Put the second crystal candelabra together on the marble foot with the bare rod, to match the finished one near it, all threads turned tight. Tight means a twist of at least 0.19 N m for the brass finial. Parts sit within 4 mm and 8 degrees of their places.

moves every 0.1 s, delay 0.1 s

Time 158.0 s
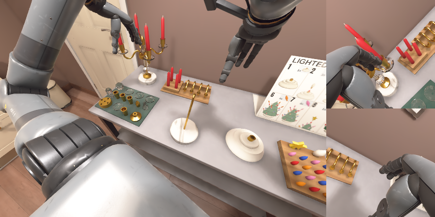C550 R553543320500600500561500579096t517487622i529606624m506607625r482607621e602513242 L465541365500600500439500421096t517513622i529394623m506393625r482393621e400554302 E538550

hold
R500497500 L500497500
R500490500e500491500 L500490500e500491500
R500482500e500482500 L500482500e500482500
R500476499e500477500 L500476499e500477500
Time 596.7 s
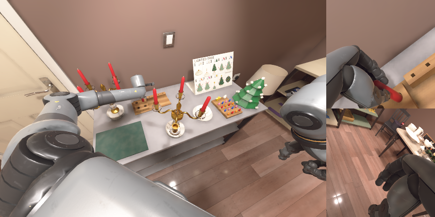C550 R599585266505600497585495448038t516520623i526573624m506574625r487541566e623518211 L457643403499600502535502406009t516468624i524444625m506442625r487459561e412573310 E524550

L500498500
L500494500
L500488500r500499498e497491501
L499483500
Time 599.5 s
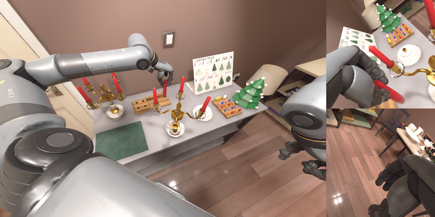C550 R599585266505600497585494448038t516520623i526573624m506574625r487541566e623518211 L504585360502600503409503458009t517468624i524444625m506442625r486457556e403542306 E524550

L506488475499519500500
L505489475499518500500
L505491476500518500500
L504492476500519500500
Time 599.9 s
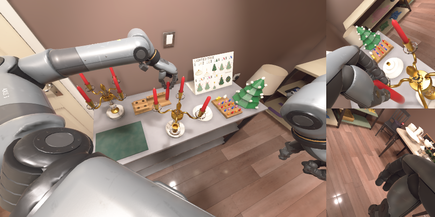C550 R599585266505600497585494448038t516520623i526573624m506574625r487541566e623518211 L507580350503600503401503485009t517468624i524444625m506442625r486457556e403541306 E524550

L504493476499519500500e503498503
L503493476499519500500
L503494476500519500500
L502496476500518500500
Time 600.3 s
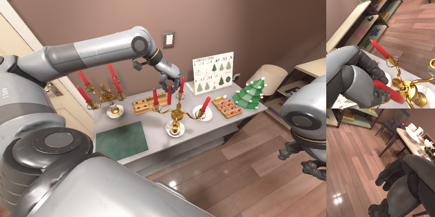C550 R599585266505600497585494448038t516520623i526573624m506574625r487541566e623518211 L509578339503600502401503514009t517468624i524444625m506442625r486457556e404541307 E524550

L502497477500518500500
L502498478499519500500
L503498478499519500500
L503499478500518500500
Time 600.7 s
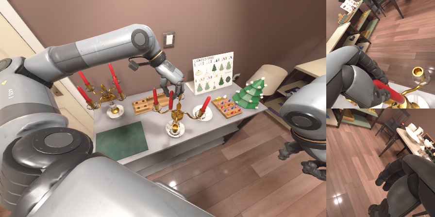C550 R599585266505600497585494448038t516520623i526573624m506574625r487541566e623518211 L510576329504600501409503541009t517468624i524444625m506442625r486457556e407544310 E524550

L503500478500519500500
L504501478500519500500
L506502479500518500500
L508503479500519500500
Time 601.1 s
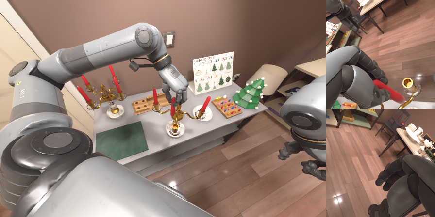C550 R599585266505600497585494448038t516520623i526573624m506574625r487541566e623518211 L512577319504600500424503565009t517468624i524444625m506442625r486457556e412548314 E524550

L509503480500518500500
L510502483500515500500e520507512
L508502487500511500500e516504509
L504501494e507501504
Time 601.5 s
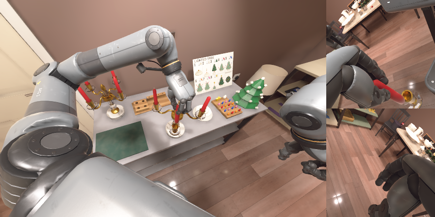C550 R599585266505600497585494448038t516520623i526573624m506574625r487541566e623518211 L516578312504600499441503581009t517468624i524444625m506442625r486457556e419551319 E524550

L501500499499501500500
hold
L499500500500500500500
hold
